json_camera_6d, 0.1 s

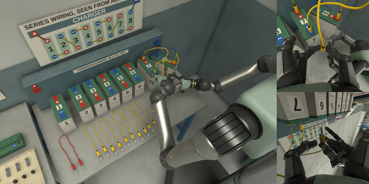R 173 -71 1240, -99 -12 7, -14 82 -56, 27, tips 0 -23 129, 23 102 129, 0 21 130, -23 100 132. L 156 -80 1224, 6 -27 96, 100 9 -4, 9, tips 0 15 145, 23 -77 145, 0 -12 146, -23 -79 145. Base. Camera 1918, 2 -57 -82
{"right": {"position": [0.173, -0.071, 1.240], "rotation": [-0.010, 0.563, 0.826, -0.142, 0.817, -0.559], "gripper": 0.027, "thumb": [0.000, -0.023, 0.129], "index": [0.023, 0.102, 0.129], "middle": [0.000, 0.021, 0.130], "ring": [-0.023, 0.100, 0.132]}, "left": {"position": [0.156, -0.080, 1.224], "rotation": [0.075, -0.960, -0.270, 0.996, 0.087, -0.035], "gripper": 0.009, "thumb": [0.000, 0.015, 0.145], "index": [0.023, -0.077, 0.145], "middle": [0.000, -0.012, 0.146], "ring": [-0.023, -0.079, 0.145]}, "base": [0.000, 0.000, 0.000]}

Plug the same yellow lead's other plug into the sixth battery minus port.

{"right": {"position": [0.208, -0.068, 1.238], "rotation": [-0.004, 0.569, 0.822, -0.142, 0.814, -0.564], "gripper": 0.026, "thumb": [0.000, -0.022, 0.129], "index": [0.023, 0.102, 0.130], "middle": [0.000, 0.020, 0.131], "ring": [-0.023, 0.102, 0.130]}, "left": {"position": [0.157, -0.081, 1.222], "rotation": [0.073, -0.961, -0.268, 0.996, 0.086, -0.036], "gripper": 0.000, "thumb": [0.000, -0.008, 0.133], "index": [0.023, -0.077, 0.145], "middle": [0.000, 0.020, 0.127], "ring": [-0.023, -0.078, 0.145]}, "base": [0.000, 0.000, 0.000]}
